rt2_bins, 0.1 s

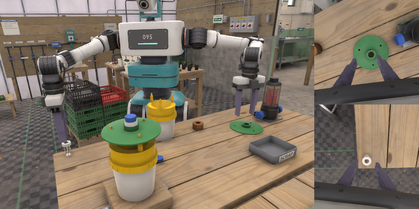R 594 -222 88, 0 0 -100, 87 50 0, 54. L 245 468 80, 0 -1 -100, -43 90 -1, 63. Base. Camera 1212 280 452, -92 -21 -34, -21 98 -3

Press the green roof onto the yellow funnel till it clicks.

0 128 128 128 128 128 128 147 126 132 122 128 128 132 130 128 128 128
